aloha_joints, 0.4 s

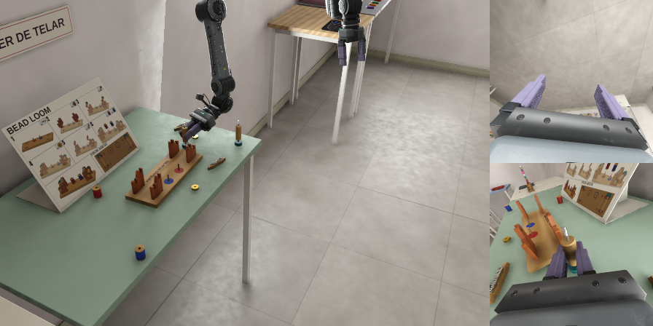R joints 34 44 -104 46 -24 -67 0, 336 -680 57, 16 -93 -34, -99 -17 0, 21. L joints 29 -9 -41 80 27 -96 16, 555 -41 301, 28 -2 -96, -2 100 -3, 94. Torso joints 776. Base. Camera 1692 -1334 952, -68 47 -57, 56 83 1
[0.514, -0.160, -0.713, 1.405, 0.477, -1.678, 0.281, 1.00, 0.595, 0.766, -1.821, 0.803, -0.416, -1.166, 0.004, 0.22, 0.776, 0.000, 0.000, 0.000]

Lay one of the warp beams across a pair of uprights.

[0.513, -0.159, -0.713, 1.406, 0.477, -1.679, 0.281, 1.00, 0.670, 0.987, -1.770, 1.118, -0.430, -1.159, 0.080, 0.00, 0.776, 0.000, 0.000, 0.000]
